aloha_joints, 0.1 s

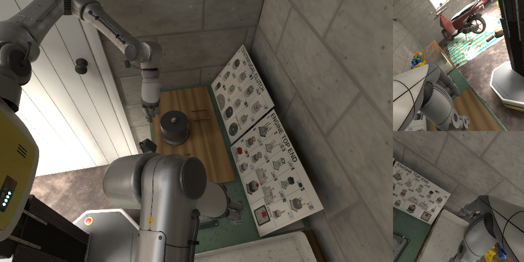R joints 78 53 -53 118 -118 96 -105, 553 -97 502, 0 0 -100, 100 0 0, 104, tips 9 -10 133, 25 112 135, 7 113 135, -11 113 131. L joints 10 89 -30 128 110 -53 -62, 391 365 279, 0 1 -100, 0 100 1, 28, tips 14 -20 134, 17 -81 135, 7 -47 80, -11 -43 71. Torso joints 923. Base. Camera 511 -262 1041, 6 57 -82, 100 -7 2
[0.175, 1.552, -0.526, 2.240, 1.911, -0.919, -1.085, 0.27, 0.014, -0.020, 0.134, 0.017, -0.081, 0.135, 0.007, -0.047, 0.080, -0.011, -0.043, 0.071, 1.369, 0.925, -0.931, 2.056, -2.064, 1.675, -1.832, 1.00, 0.009, -0.010, 0.133, 0.025, 0.112, 0.135, 0.007, 0.113, 0.135, -0.011, 0.113, 0.131, 0.923, 0.000, 0.000, 0.000]

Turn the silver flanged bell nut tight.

[0.162, 1.560, -0.523, 2.253, 1.904, -0.894, -1.069, 0.26, 0.014, -0.020, 0.135, 0.017, -0.081, 0.135, 0.007, -0.047, 0.080, -0.011, -0.044, 0.071, 1.368, 0.923, -0.932, 2.054, -2.067, 1.674, -1.832, 1.00, 0.009, -0.010, 0.133, 0.025, 0.112, 0.135, 0.007, 0.113, 0.135, -0.011, 0.113, 0.131, 0.923, 0.000, 0.000, 0.000]
